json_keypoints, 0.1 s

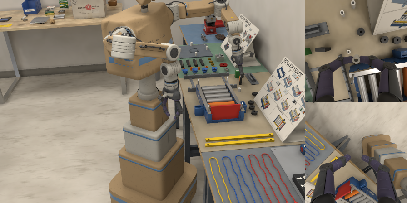R 342 -327 186, 0 0 -100, -98 18 0, 27, tips 0 -22 146, 0 21 147. L 465 326 118, 23 9 -97, 41 -91 1, 11, tips 0 14 129, 0 -13 131. Base. Camera 949 -1432 995, -47 73 -50, 86 51 -5
{"right": {"points": [341.6, -327.0, 305.5, 364.8, -331.2, 185.5, 318.4, -322.6, 185.5], "thumb": [0.0, -22.3, 145.8], "index": [0.0, 21.5, 146.7]}, "left": {"points": [437.4, 315.2, 234.4, 471.4, 312.0, 118.4, 458.8, 339.8, 117.9], "thumb": [0.0, 14.3, 129.4], "index": [0.0, -12.8, 130.6]}, "base": [0.0, 0.0, 0.000]}

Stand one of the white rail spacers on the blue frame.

{"right": {"points": [341.6, -327.2, 305.5, 365.0, -331.4, 185.5, 318.5, -322.8, 185.5], "thumb": [0.0, -22.5, 146.2]}, "left": {"points": [401.5, 272.4, 239.5, 429.2, 279.9, 122.6, 417.4, 296.0, 122.5], "thumb": [0.0, 4.8, 123.9], "index": [0.0, 5.1, 119.6]}, "base": [-0.1, 0.1, 0.000]}
